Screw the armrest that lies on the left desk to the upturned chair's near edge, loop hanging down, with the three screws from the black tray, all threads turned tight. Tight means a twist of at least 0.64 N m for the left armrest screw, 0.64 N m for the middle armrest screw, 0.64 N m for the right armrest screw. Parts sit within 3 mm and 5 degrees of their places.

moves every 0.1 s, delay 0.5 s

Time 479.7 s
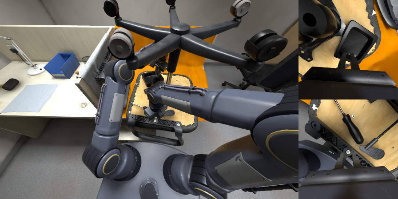C554 R506628314500600500570500571024e548526264 L514623403490598514436483575013e473564333 E509554

R508496502504481505500
R515493505506501510500
R521490507507520514500
R525488509506531518500
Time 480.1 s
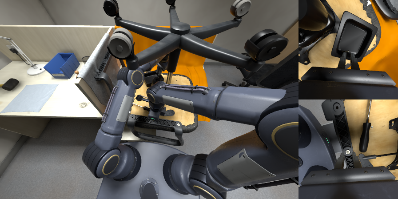C554 R506628314500600500515500599024e551527266 L516625407488598513440482578013e478571335 E509554

R527487510504535522500
R528487510501535524500
R528486509498535525500
R528486509496534526500 L499499499
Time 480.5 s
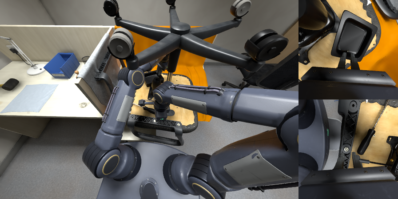C554 R510626316489599507500493600024e563527260 L516625407488598513440482578013e478571335 E509554

R527486509495532527500
R526485510493529528500
R525486509492526527500
R519489507493519521500
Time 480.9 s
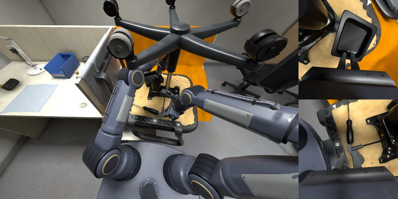C554 R522620320464590523552499585024e579530245 L516625407488598513440482578013e478571335 E509554

R513492504495512516500
R506495502498506508500e503501500
R501498500499502502500
hold
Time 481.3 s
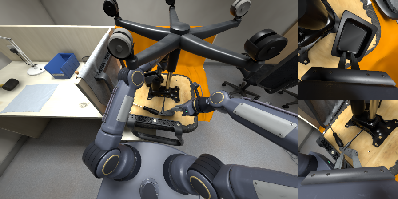C554 R535614325444574537578534552024e583533235 L516625407488598513440482578013e477571335 E509554

hold
hold
hold
hold
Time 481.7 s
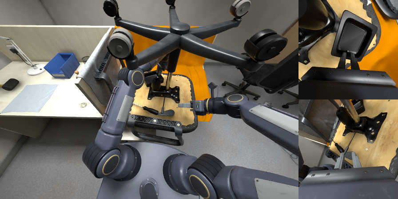C554 R540612327436564543577552536024e584534234 L516625407488598513440482578013e477571335 E509554

hold
hold
L498499499
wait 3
L497507499500495499500
L495515500500491499500
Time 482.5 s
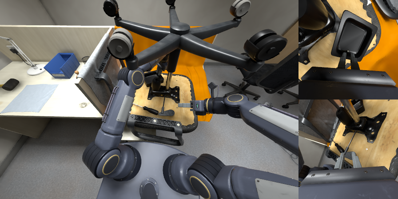C554 R540612327436564543577552536024e584534234 L515625407488598513440482578013e477571335 E509554

L495518501500493500500
L497516501
L498510500
hold
hold
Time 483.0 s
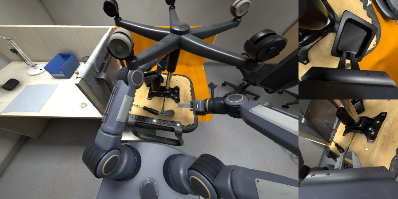C554 R540612327436564543577552536024e584534234 L515627407488598513436483575013e476571336 E509554

hold
L499500499
L499502499
L499504499
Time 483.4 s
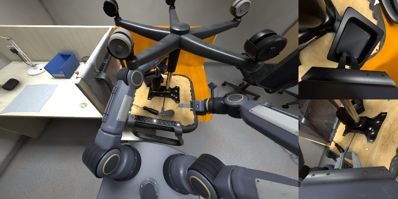C554 R540612327437564543577552536024e584534234 L514633408487598512433482572013e476572337 E509554

L498504499
L498504499
L499502499
L499502500
L499502500
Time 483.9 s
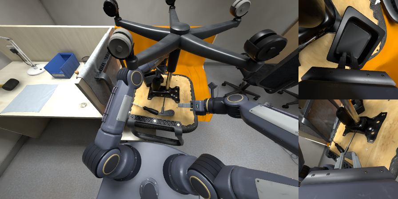C554 R540612327436564543577552536024e584534234 L514634408487598512433482572013e476572337 E509554

L499502500
L498502499
L499499499
hold
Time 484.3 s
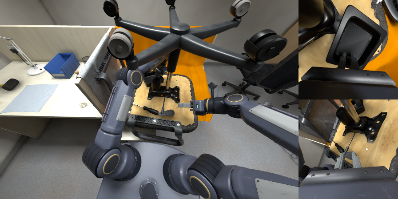C554 R540612327437564543577552536024e584534234 L514636408487598512433482572013e475573337 E509554

hold
hold
hold
hold
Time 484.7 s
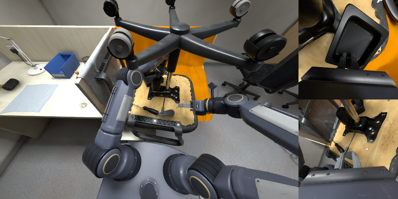C554 R540612327436564543577552536024e584534235 L513636408487598512433482572013e475573337 E509554

L499500499500500500493
hold
hold
hold
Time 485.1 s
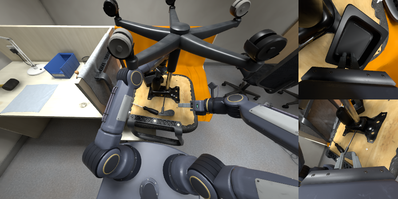C554 R540612327437564543577552536024e584534234 L514636408487598512433482572013e476573337 E509554

hold
hold
hold
hold
L494499497
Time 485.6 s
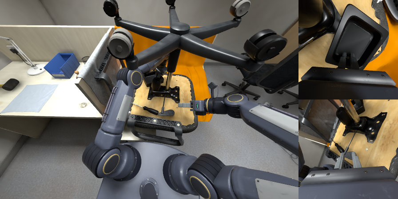C554 R540612327437564543577552536024e584534234 L513636408487598512433482572005e476573337 E509554

L489499495500501500500
L488499495500504500500
L490500497500509499500
L491500498500516499500
L491500498500522500500
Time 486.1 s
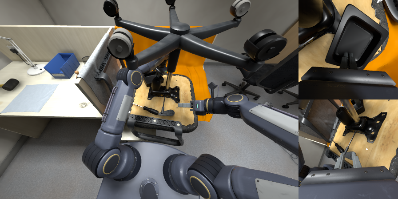C554 R540612327436564543577552536024e584534234 L513636408487598512433482572005e475572337 E509554

L493500498500521500500
L495500499500516500510
L497500499500508500500
hold
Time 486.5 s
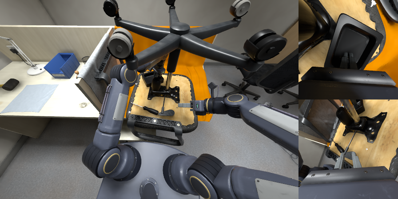C554 R540612327436564543577552536024e584534234 L509636407490599514444483581005e468567336 E509554

L500500498500500500500
hold
hold
hold
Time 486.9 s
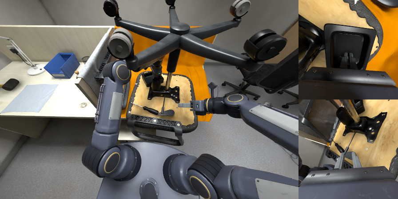C554 R540612327436564543577552536024e584534235 L507636407493598516464483592014e464564336 E509554

L501492498
L501484497500501500506
L500481498500506501500
L499483500500513503500
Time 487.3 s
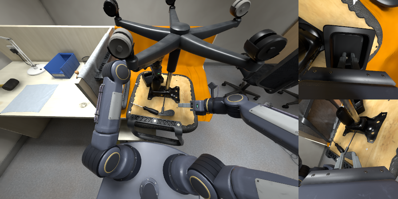C554 R540612327437565543577552536024e584534234 L507636406493598516464483592014e463564335 E509554

L499487502499523507500
L498491505499532510500
L498493506498536510500
L498493505497538510500
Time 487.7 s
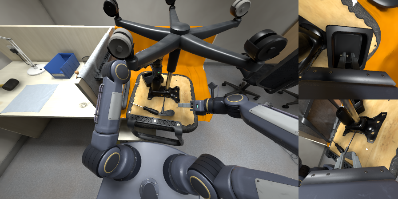C554 R540612327437564543577552536024e584534234 L507631406493598516468482593015e464563334 E509554

L500495502495538509500
L501496499493538507500
L503499496490539504500
L505501493489539501500
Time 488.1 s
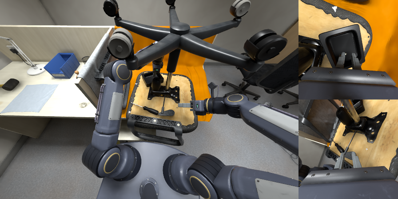C554 R540612327437564543577552536024e584534234 L507626408488598518512483598020e466564335 E509554

L507503490488538498500
L507504487488534495500
L505504489490526495500
L503502492493518496500
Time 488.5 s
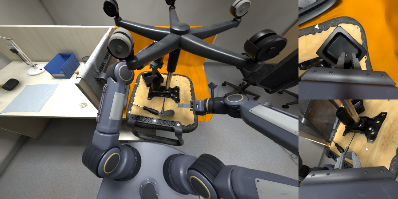C554 R540612327437564543577552536024e584534234 L507625408488598515565496576020e467567337 E509554

L502501495496509497500
L501500497499503499500
hold
L499499499
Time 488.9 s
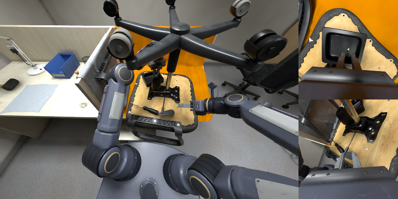C554 R540612327437564543577552536024e584534234 L511627403498600501594502535020e466571339 E509554

hold
hold
hold
L499503499500495500500
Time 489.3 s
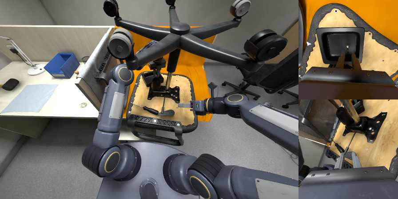C554 R540612327437564543577552536024e584534234 L511627402500600498596501527020e466572340 E509554

L498507499500491500500
L498511498500493500500
L499512499500496500500
L499513499
L499512499
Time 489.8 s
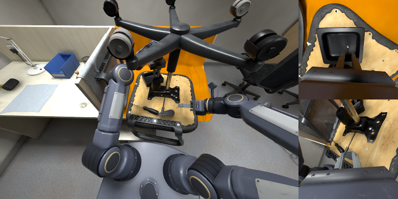C554 R540612327437564543577552536024e584534234 L511627402500600498596501528020e466572340 E509554

hold
L499501499
hold
hold
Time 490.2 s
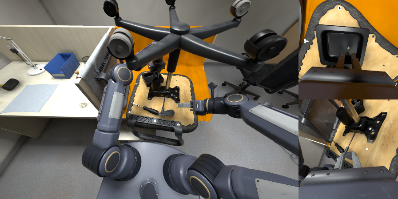C554 R540612327437564543577552536024e584534234 L511633402500600498593501537020e465573340 E509554

L499500499
L499502499
L498504499e495504502
L498505499
L499504499
L500503499
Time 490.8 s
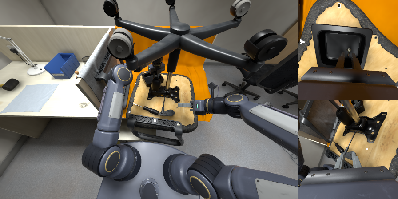C554 R540612327437564543577552536024e584534234 L511635402500600498593501537020e464573340 E509554

L499502499501500499500
L499502499
L500502499
L500503499
